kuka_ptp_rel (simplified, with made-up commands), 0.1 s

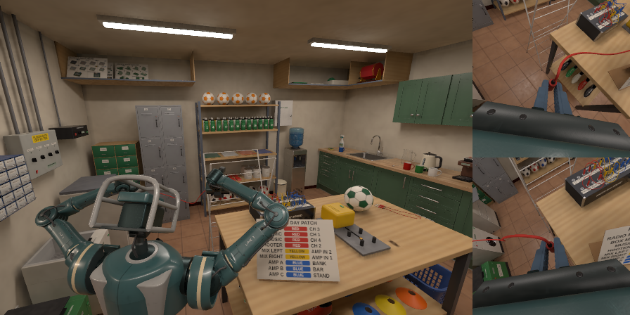R joints 150 50 -102 113 -79 83 -121, 430 -183 433, 70 7 -71, 9 -100 -1, 12. L joints 140 63 -98 121 -78 73 -142, 424 192 379, 64 -29 -72, -42 -91 -1, 13. Torso joints 385. Base. Camera -496 -400 862, 96 14 -23, 14 -99 -1

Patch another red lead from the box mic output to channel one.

R: PTP_REL {A1 0.08, A2 0.07, A3 0.04, A4 0.09, A5 0.04, A6 0.05, A7 0.03}
R: GRIP(1.0)
L: PTP_REL {A1 0.08, A2 0.02, A3 0.04, A4 0.08, A5 0.03, A6 0.05, A7 0.07}
L: GRIP(0.0)
SET_base({forward 9.2, left 5.9, turn_left -1.03})
